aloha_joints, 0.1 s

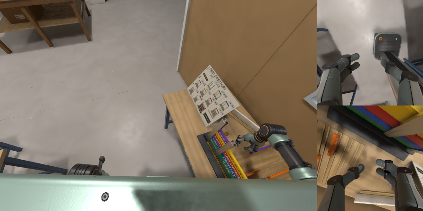R joints -10 44 81 46 -73 -57, 352 -510 164, 1 2 -100, 64 77 2, 26, tips 0 -22 145, 12 21 146, -12 22 147. L joints -52 4 139 1 -87 91, 152 251 242, 0 3 -100, -4 -100 -3, 49, tips 0 34 146, 12 -32 146, -12 -32 146. Torso joints 923. Base. Camera 121 -1 943, 55 1 -83, 2 -100 0
[-0.899, 0.074, 2.424, 0.015, -1.526, 1.587, 0.39, 0.000, 0.034, 0.146, 0.012, -0.032, 0.146, -0.012, -0.032, 0.146, -0.179, 0.764, 1.416, 0.810, -1.277, -0.994, 0.21, 0.000, -0.022, 0.145, 0.012, 0.021, 0.146, -0.012, 0.022, 0.147, 0.923, 0.000, 0.000, 0.000]

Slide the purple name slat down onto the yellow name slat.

[-0.898, 0.074, 2.423, 0.015, -1.527, 1.587, 0.39, 0.000, 0.034, 0.146, 0.012, -0.033, 0.147, -0.012, -0.033, 0.147, -0.123, 0.691, 1.202, 0.758, -1.171, -0.928, 0.21, 0.000, -0.022, 0.145, 0.012, 0.022, 0.146, -0.012, 0.022, 0.146, 0.923, 0.000, 0.000, 0.000]
